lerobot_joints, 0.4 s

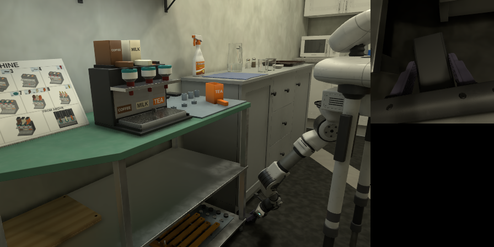R joints -36 43 131 71 7 -62 57, 680 -72 46, 64 22 -74, 35 -94 1, 57. Torso joints 267. Base. Camera -243 1201 1103, 74 -61 -27, -64 -77 -3
{"j1.pos": -36.2, "j2.pos": 42.7, "j3.pos": 131.2, "j4.pos": 71.3, "j5.pos": 7.0, "j6.pos": -62.0, "j7.pos": 57.4, "grip.pos": 52, "t1.pos": 267.5, "forward.pos": 0.0, "left.pos": 0.0, "turn_left.pos": 0.0}

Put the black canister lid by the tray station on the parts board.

{"j1.pos": -38.1, "j2.pos": 43.9, "j3.pos": 132.8, "j4.pos": 84.1, "j5.pos": 3.6, "j6.pos": -70.1, "j7.pos": 60.6, "grip.pos": 36, "t1.pos": 267.5, "forward.pos": 0.0, "left.pos": 0.1, "turn_left.pos": 0.0}
